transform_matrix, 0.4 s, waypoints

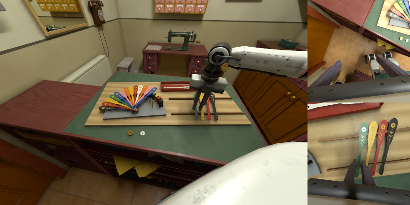R 390 -380 44, 0 0 -100, -64 -77 0, 18. L 382 308 291, 0 0 -100, 0 -100 0, 128. Base. Head -24 44. Camera 145 -33 430, 66 -29 -69, -41 -91 0
right matrix: 0.768 -0.640 0.000 0.390 -0.640 -0.768 -0.003 -0.380 0.002 0.003 -1.000 0.044; gripper: 0.018
left matrix: 1.000 0.000 0.000 0.382 0.000 -1.000 0.000 0.308 0.000 0.000 -1.000 0.291; gripper: 0.128
base: 0.000 0.000 0.000
head: -0.417 0.768

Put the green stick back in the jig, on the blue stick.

right matrix: 0.768 -0.640 0.000 0.391 -0.640 -0.768 -0.003 -0.380 0.002 0.002 -1.000 0.037
head: -0.415 0.767
